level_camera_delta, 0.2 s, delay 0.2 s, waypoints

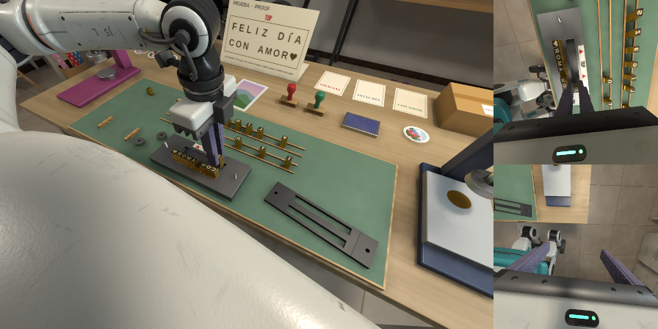R 390 139 -104, 0 100 0, 82 0 -58, 128. L -69 355 292, 0 100 0, 47 0 88, 13. Base. Head 35 53. Camera 1178, 0 80 60, 100 0 0

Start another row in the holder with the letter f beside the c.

R500500500 L502504498499500500494 B500500500
